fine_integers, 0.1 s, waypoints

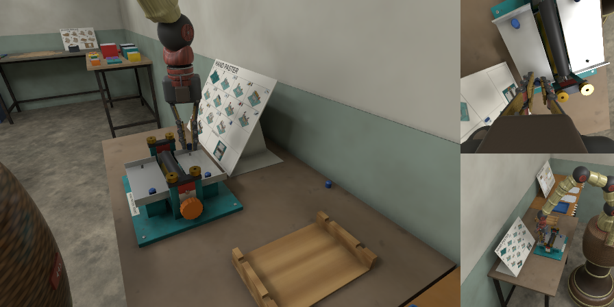R 505 266 114, 0 0 -100, -98 22 0, 15. Base. Camera 388 -384 433, 30 82 -49, 93 -36 -3
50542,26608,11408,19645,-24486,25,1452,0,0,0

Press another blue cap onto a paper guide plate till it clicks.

50418,26805,10131,19802,-24354,56,753,0,0,6
